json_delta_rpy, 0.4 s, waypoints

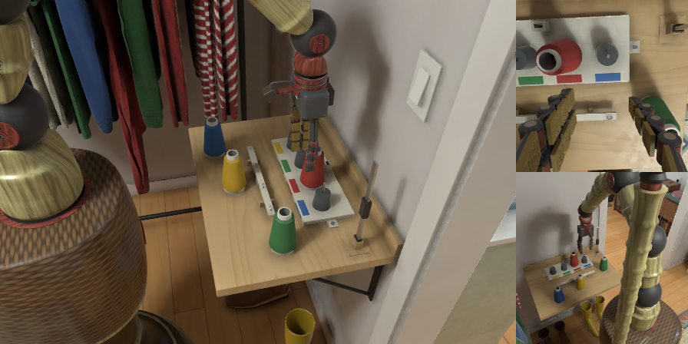R 587 -73 179, 2 0 -100, -16 -99 -1, 62. Base. Camera 221 -722 786, 27 69 -67, 93 -37 0

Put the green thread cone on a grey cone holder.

{"arm": {"position": {"x": -86.6, "y": -86.2, "z": -22.2}, "rotation": {"roll": -0.2, "pitch": 0.4, "yaw": 0.0}}, "base": {"forward": 0.2, "left": 0.1, "turn_left": 0.0}}
